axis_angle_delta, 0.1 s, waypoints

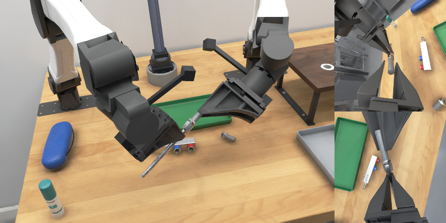R 416 -32 118, -12 45 -89, 91 40 8, 8. L 389 27 148, 39 -81 -44, -63 12 -77, 26. Camera 910 -123 565, -79 11 -61, 19 98 -7

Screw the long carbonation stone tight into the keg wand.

right position: 0.1 0.0 0.0; rotation: -0.55 0.32 -0.77 0.1; gripper: 0.4
left position: 0.0 0.1 -0.2; rotation: -0.34 0.83 0.44 7.9; gripper: 1.7
